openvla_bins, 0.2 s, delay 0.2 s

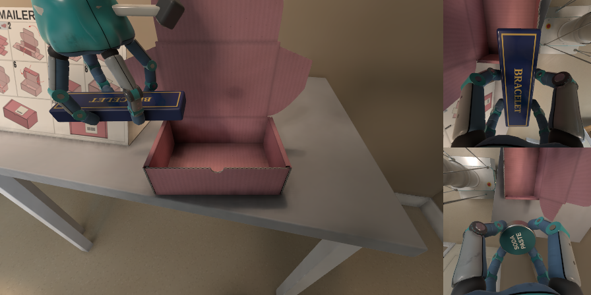R 143 -159 153, -1 65 76, 68 -56 48, 52, tips 0 -32 123, 33 0 123, 0 33 123, -32 0 123. L -140 -62 252, -2 68 73, 73 51 -46, 66, tips 0 41 123, 37 0 123, 0 -38 123, -40 0 123. Base. Head -2 42. Camera 1100, 0 -75 -66

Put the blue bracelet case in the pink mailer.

139 154 150 128 130 130 74 128 128 128 128 128 128 128 128 128 128 128 128 167 130 142 121 129 130 104 128 128 128 128 128 128 128 128 128 128 128 128 128 128 128 128 128
